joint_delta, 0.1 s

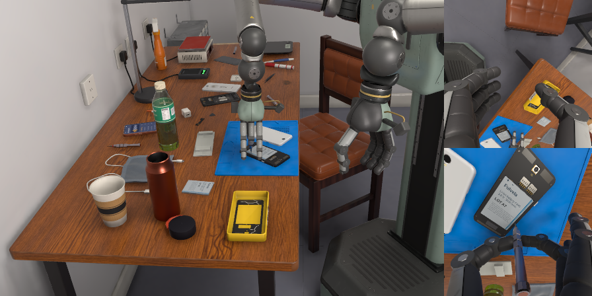R joints 105 35 -115 112 -71 2 101, 495 -174 59, 6 -3 -100, 43 90 0, 5, tips 0 -13 129, 23 81 144, 0 10 131, -23 81 144. L joints 139 55 -126 125 -76 15 -26, 472 292 216, 18 0 -98, 98 -2 18, 52, tips 0 36 145, 23 -34 146, 0 -34 146, -23 -34 146. Torso joints 629. Base. Camera 1056 971 770, -33 -80 -49, -90 42 -8

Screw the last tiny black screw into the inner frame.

R506481486480497519797495t500521483i500501499m500467468r500501500 L500500500500500500500499t500500500i500500500m500500500r500500500 B500500500
